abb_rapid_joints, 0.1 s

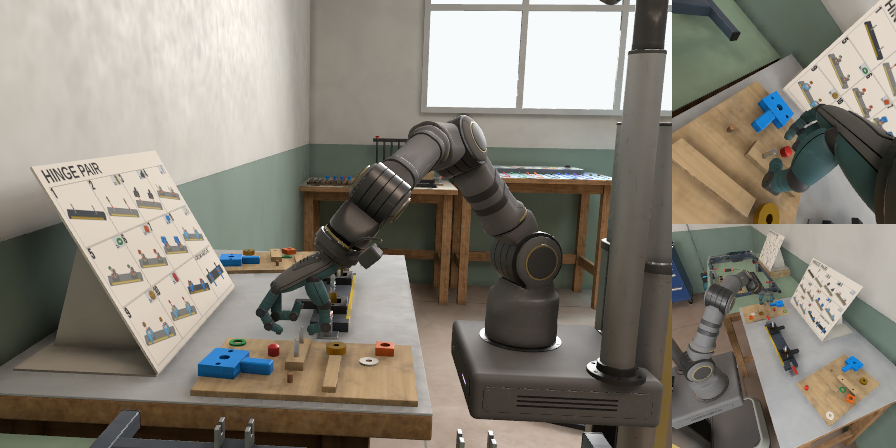R joints -19 34 48 82 -63 65 82, 439 374 48, 0 0 -100, 100 1 0, 19, tips 14 18 90, 14 61 92, 5 37 62. Torso joints 402. Base. Camera 336 1143 327, 7 -98 -17, -100 -7 2
MoveAbsJ [-19.5,34.2,47.5,81.9,-63.4,65.1,81.6], vmax, fine, tool0;
g_MoveTo 18.9;
Set_thumb [13.7,17.6,90.2];
Set_index [13.7,61.2,91.8];
Set_middle [5.4,37.1,61.7];
Set_torso [401.9];
Set_base [0.0,0.0,0.0];

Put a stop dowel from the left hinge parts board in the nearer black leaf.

MoveAbsJ [-19.7,34.8,46.8,83.1,-64.3,63.8,83.0], vmax, fine, tool0;
g_MoveTo 11.6;
Set_thumb [14.8,22.6,91.2];
Set_index [14.7,56.2,91.8];
Set_middle [5.5,37.1,61.8];
